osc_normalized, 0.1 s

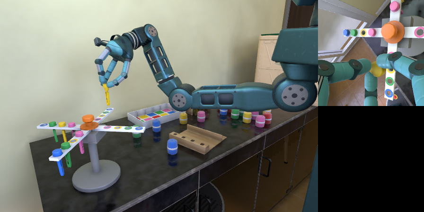R 374 489 346, -24 58 -78, 30 -72 -63, 13, tips 0 -9 147, 15 9 151, -16 9 151. Base. Camera -291 598 475, 87 -39 -32, -42 -91 -4

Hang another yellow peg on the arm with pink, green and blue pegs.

[-0.095, 0.115, -0.017, -0.001, -0.007, 0.082, 1.00, 0.000, 0.000, 0.000, 0.000, 0.000, 0.000, 0.000, 0.000, 0.000, 0.000, 0.000, 0.000]
